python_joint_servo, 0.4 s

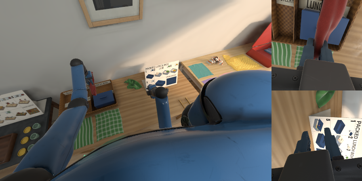R joints 11 -17 140 4 -87 -100, 423 -266 1080, 58 -4 -81, 81 2 58, 32. L joints -2 47 54 0 -101 2, 690 188 1062, 0 0 -100, -1 -100 0, 16. Torso joints 815. Base. Camera 94 -24 1726, 49 -18 -85, -35 -94 0
right.servo_j([0.188, -0.298, 2.436, 0.068, -1.515, -1.751])
right.gripper.move(0.032)
left.servo_j([-0.043, 0.826, 0.939, 0.005, -1.767, 0.031])
left.gripper.move(0.016)
torso.move(0.815)
base.move(0.000, 0.000, 0.000)

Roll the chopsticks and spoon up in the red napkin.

right.servo_j([0.184, -0.297, 2.435, 0.066, -1.516, -1.749])
left.servo_j([-0.041, 0.829, 0.933, 0.005, -1.763, 0.030])
left.gripper.move(0.015)
base.move(-0.006, -0.092, 0.001)
